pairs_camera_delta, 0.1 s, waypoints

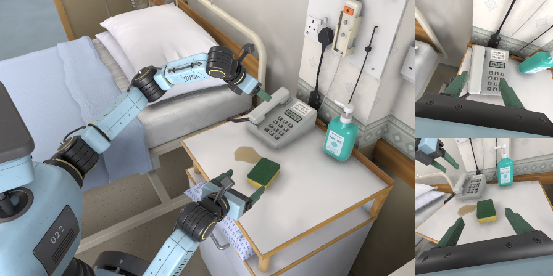R 101 121 925, 60 -33 73, 79 38 -48, 92. L 166 -147 1080, 64 29 71, 49 56 -67, 70. Camera 812, -6 -72 -69

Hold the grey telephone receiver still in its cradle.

R: position x=+2 y=+0 z=+1 rotation rx=+0.0 ry=-0.3 rz=-0.4 | L: position x=+2 y=-11 z=+16 rotation rx=+0.0 ry=-4.6 rz=-3.9
